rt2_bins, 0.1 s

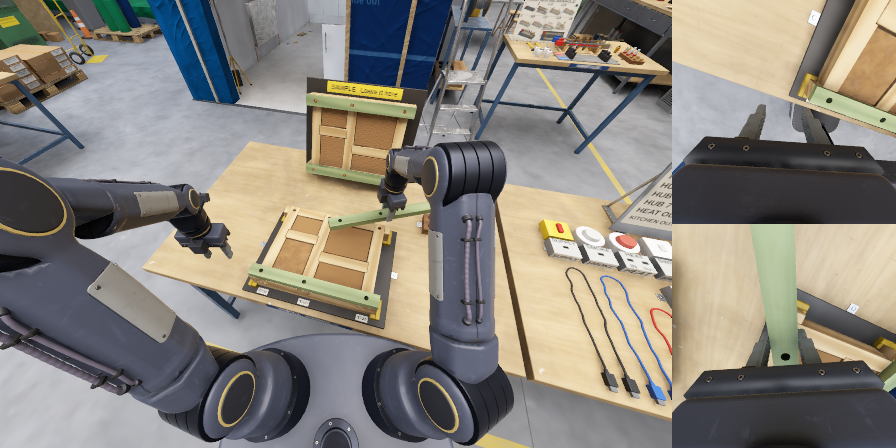R 571 -181 148, 0 0 -100, -97 -22 0, 37. L 382 339 192, 1 0 -100, 0 -100 0, 51. Base. Head 0 53. Camera 48 1 773, 61 0 -80, 0 -100 0

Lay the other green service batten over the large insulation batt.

0 132 151 129 128 129 113 191 128 128 128 128 128 128 136 128 128 128 128 128
